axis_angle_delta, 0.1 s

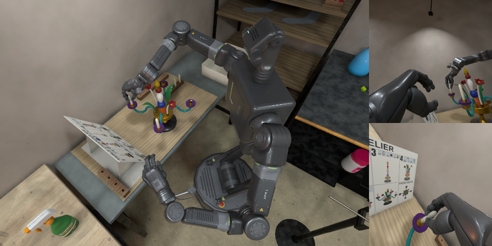R 570 -234 1091, 15 -3 -99, 94 -31 15, 3, tips 14 40 123, 24 57 125, 5 59 125, -10 43 56, -21 39 53. L 453 170 1115, 10 -92 -38, -46 29 -84, 26, tips 15 -26 124, 24 -67 125, 7 -68 125, -10 -40 66, -21 -39 60. Base. Camera 349 559 1876, -5 -59 -80, -99 14 -4

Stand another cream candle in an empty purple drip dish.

right position: -0.2 0.0 -0.5; rotation: 0.09 1.00 -0.01 0.3; gripper: 0.0; thumb: 0.0 0.4 -0.2; index: -0.1 -0.2 -0.1; middle: 0.0 -0.3 -0.1; ring: 0.0 0.0 0.0; little: 0.1 0.0 0.0
left position: 0.0 0.0 0.0; rotation: 0.70 -0.71 0.06 0.1; thumb: 0.0 0.0 0.0; index: 0.0 0.0 0.0; middle: 0.0 0.0 0.0; ring: 0.0 0.0 0.0; little: 0.0 0.0 0.0
base: 0.0 0.0 0.0
